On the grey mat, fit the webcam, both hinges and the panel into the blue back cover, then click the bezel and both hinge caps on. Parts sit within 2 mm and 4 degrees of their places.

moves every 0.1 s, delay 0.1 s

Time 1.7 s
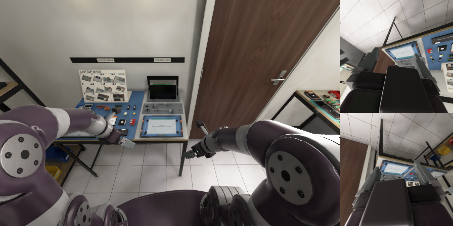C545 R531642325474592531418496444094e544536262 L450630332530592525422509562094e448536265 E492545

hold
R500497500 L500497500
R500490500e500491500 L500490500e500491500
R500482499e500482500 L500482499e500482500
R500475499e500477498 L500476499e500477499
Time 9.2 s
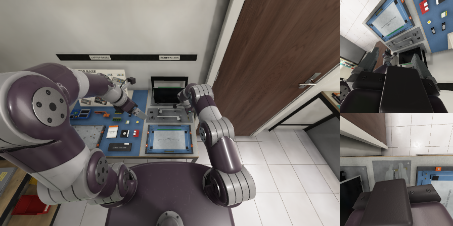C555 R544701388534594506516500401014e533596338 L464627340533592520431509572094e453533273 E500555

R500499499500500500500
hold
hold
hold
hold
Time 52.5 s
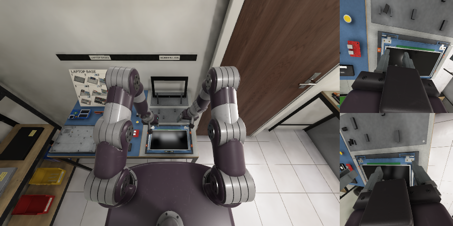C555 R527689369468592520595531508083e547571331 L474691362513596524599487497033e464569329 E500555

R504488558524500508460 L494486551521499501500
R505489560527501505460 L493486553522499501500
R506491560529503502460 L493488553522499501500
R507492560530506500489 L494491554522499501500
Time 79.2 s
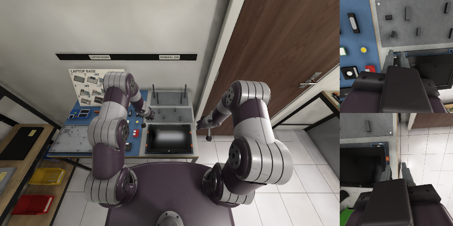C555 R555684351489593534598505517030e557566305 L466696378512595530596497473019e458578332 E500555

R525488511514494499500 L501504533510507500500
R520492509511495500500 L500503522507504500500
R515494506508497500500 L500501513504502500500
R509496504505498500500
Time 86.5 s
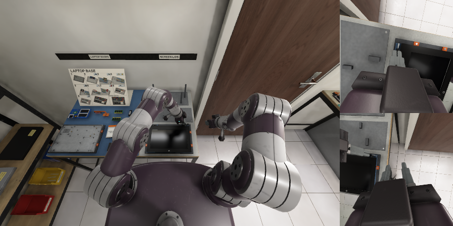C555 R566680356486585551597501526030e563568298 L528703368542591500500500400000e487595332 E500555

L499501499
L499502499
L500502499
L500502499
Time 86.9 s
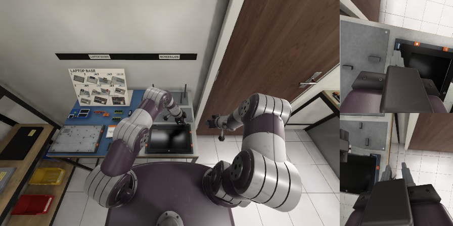C555 R566680356486585551597501526030e563568298 L529704368542591500500500400000e487595332 E500555

L499503499
L499503499
hold
L499500499
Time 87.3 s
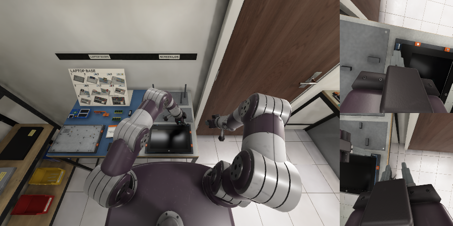C555 R566680356486585551597501526030e563568298 L529705368542591500500500400000e487597332 E500555

hold
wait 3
L500501499
L500504499
L500505499
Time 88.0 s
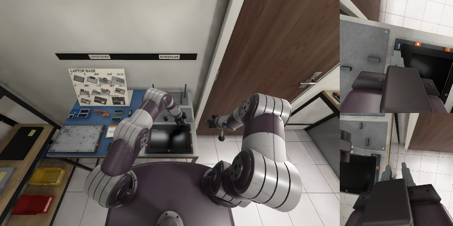C555 R566679356486585551597501526030e563568298 L529706369542591500500500400000e487597332 E500555

L500506499
L500506498
hold
hold
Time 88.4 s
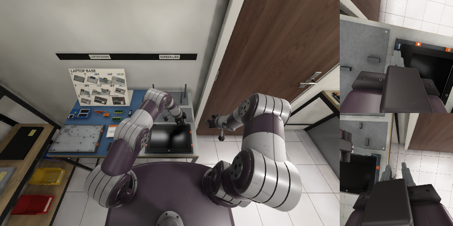C555 R566679356486585551597501526030e563568299 L529706369542591500500500400000e487598333 E500555

hold
hold
L500498499
L499490499499500500513
L498480499
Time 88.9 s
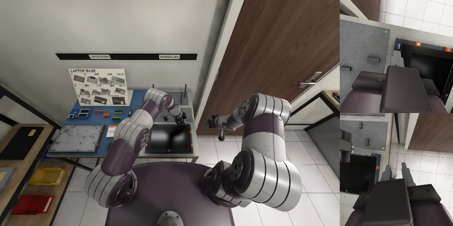C555 R566680356486585551597501526030e563568298 L529705368542591499500500400002e487596332 E500555

L494473499500500499505
L485468503
L475468509
L463479516500499500500
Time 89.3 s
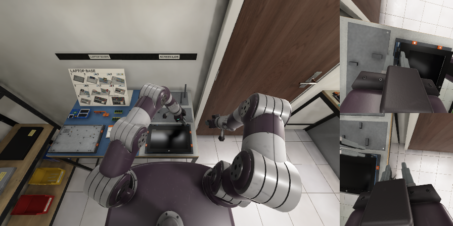C555 R566679356486585551597501526030e562568298 L524694370543591500500500400018e482585331 E500555

L455490522
L452497524
L451499524
L451501524500499500500
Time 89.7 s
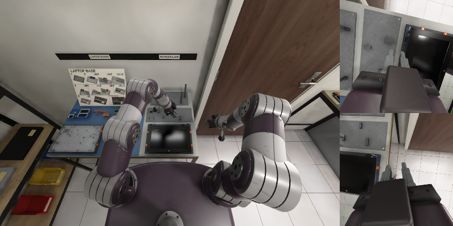C555 R566680356486585551597501526030e563568298 L506690379543590500501499400018e469586335 E500555

L452503523
L452506523501499500500
L453508523
L454510523501499500500
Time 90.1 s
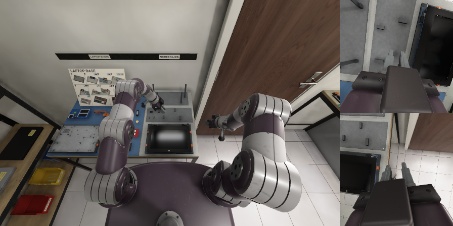C555 R566679356486585551597501526030e563568298 L486692389543590500502500400018e456594339 E500555

L457510521
L466508517
L475506512
L484504507
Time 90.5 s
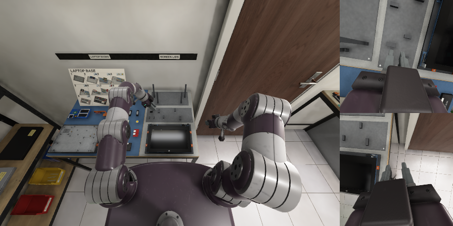C555 R566679356486585551597501526030e563568297 L469696398544590501502500400018e448605341 E500555

L492501504
L496500501
hold
hold
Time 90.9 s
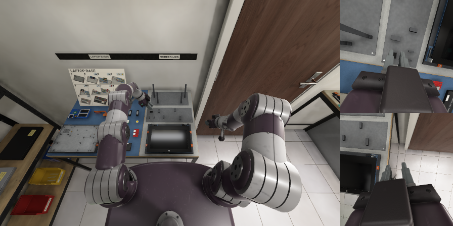C555 R566679356486585551597501526030e563568297 L466697400543590501502500400018e446607341 E500555

hold
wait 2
L500505499500499500500
L499511499
L498516499499499500500
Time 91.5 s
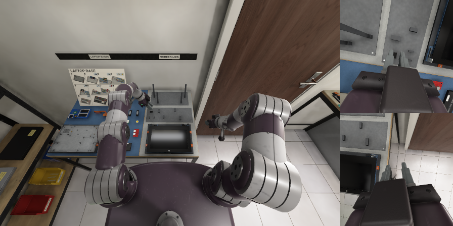C555 R566679356486585551597501526030e563568298 L466698400543590501503500400018e446610341 E500555

L497518499
L499517498
L501513498
L503508499
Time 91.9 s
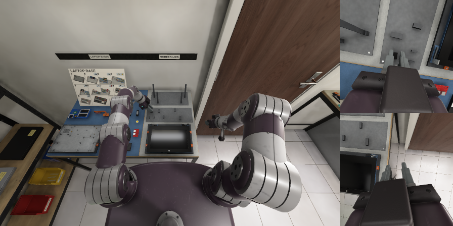C555 R566679356486585551597501526030e563568297 L465706399543590501504499400018e446618341 E500555

L503505499
hold
hold
hold
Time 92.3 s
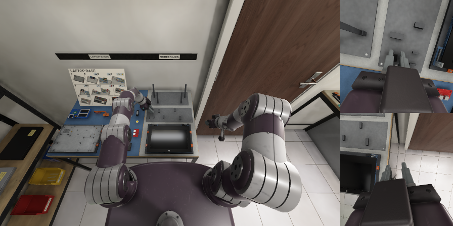C555 R566679356486585551597501526030e563568297 L466708399543590501504499400018e446619341 E500555

L500499499500499500490
hold
hold
hold
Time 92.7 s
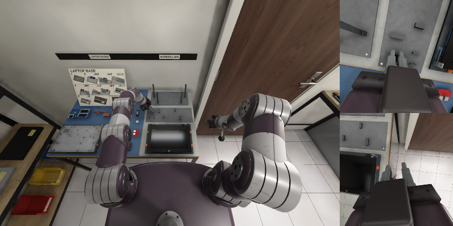C555 R566679356486585551597501526030e563568297 L466708400543590501505499400010e446619341 E500555

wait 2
L499491499
L500482498
L502474494
L504471488500501500500
L509475475500502500500
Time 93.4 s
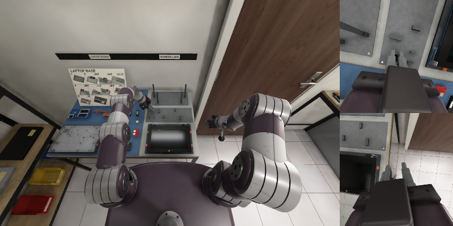C555 R566679356486585551597501526030e563568297 L466700398543590502505499400010e447606341 E500555

L513484462500502499500
L516491453500502500500
L517496451500503500500
L516501454
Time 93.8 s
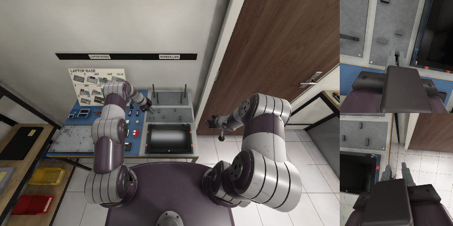C555 R566679356486585551597501526030e563568298 L472694382543590501502500400010e450588337 E500555

L514507460499502500500
L509514473
L505518486
L502516493
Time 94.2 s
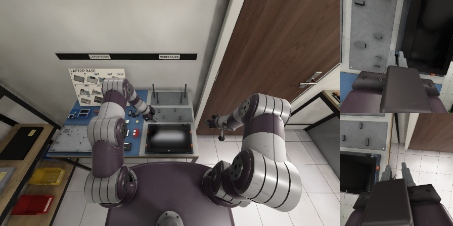C555 R566679356486585551597501526030e563568298 L477699369543590500500500400010e453587336 E500555

L500509497
L499504499
hold
L500499499
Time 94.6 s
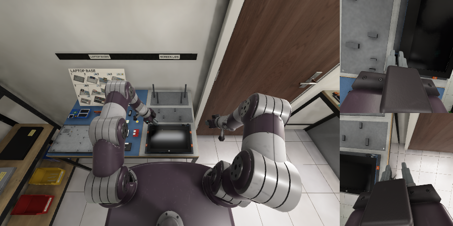C555 R566679356486585551597501526030e563568298 L477703368543590500500500400010e453589336 E500555

hold
hold
hold
L499503499501501499500
L499506498501501498500
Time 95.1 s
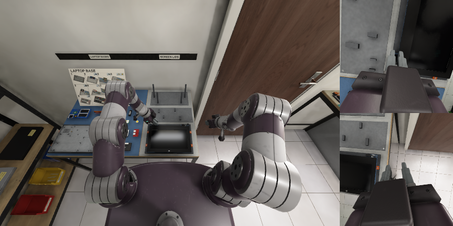C555 R566679356486585551597501526030e563568298 L477703368544590500499500400010e452590336 E500555

L499506498500500498500
L499504499
hold
L500500499
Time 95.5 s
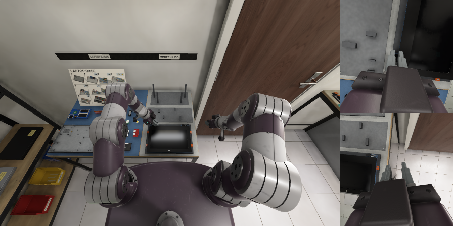C555 R566679356486585551597501526030e563568298 L477705367545589500499500400010e452592337 E500555

hold
hold
L500499499500500500505
hold
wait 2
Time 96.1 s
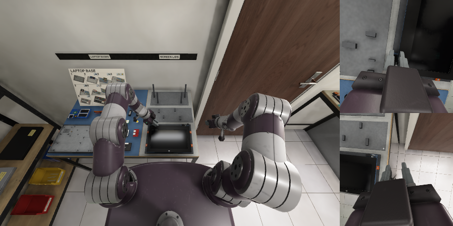C555 R566679356486585551597501526030e563568298 L477705367545589500499500400015e452592337 E500555

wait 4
L500497499
L500495499
L500494500
L500494501500500500484
L500496501
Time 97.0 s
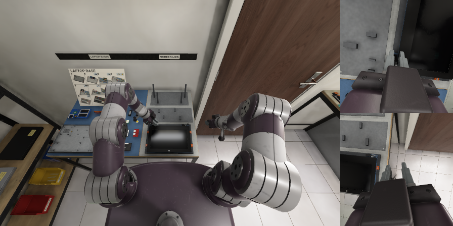C555 R566679356486585551597501526030e563568298 L477704368545589500499500400015e452590336 E500555

hold
L500500499
L500501499
L500502499
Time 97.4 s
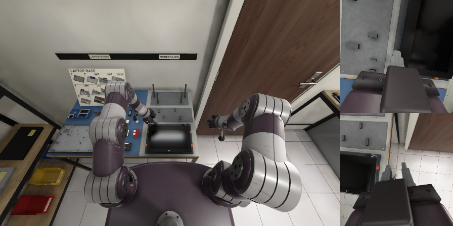C555 R566679356486585551597501526030e563568298 L477703368545589500499500400000e452591336 E500555

L500503499
L500503499
L500503499
L500502499
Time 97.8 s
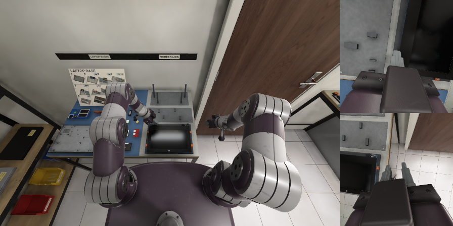C555 R566679356486585551597501526030e563568298 L478705368545589500499500400000e452592337 E500555

hold
hold
hold
L500502499
L501504499
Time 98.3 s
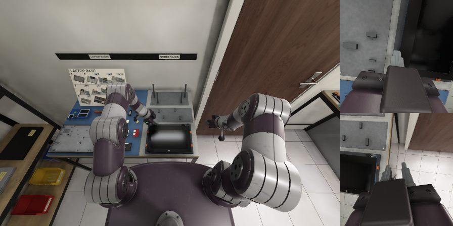C555 R566679356486585551597501526030e563568298 L478705368545589500499500400000e452592337 E500555

L501505499
L501506499
hold
L501506499
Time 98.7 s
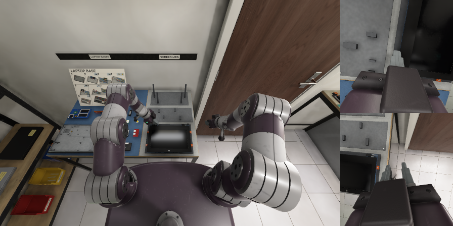C555 R566679356486585551597501526030e563568299 L478706369545589500499500400000e452593338 E500555

hold
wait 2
L501499499
L500492499500500500510
L498482499
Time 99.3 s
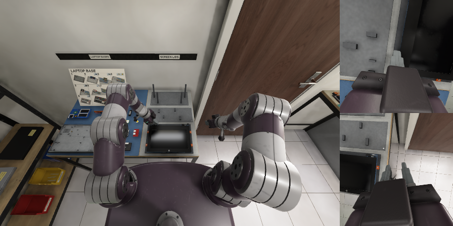C555 R566680356486585551597501526030e563568298 L478705368545589499499500400000e452592337 E500555

L496474498500500500517
L491466498
L485460497500500500531
L477459495
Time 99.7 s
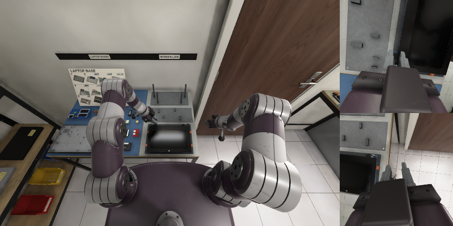C555 R566679356486585551597501526030e563568298 L475693368545589500500500400033e450580333 E500555

L470462493
L467465492
L468467492
L475474493
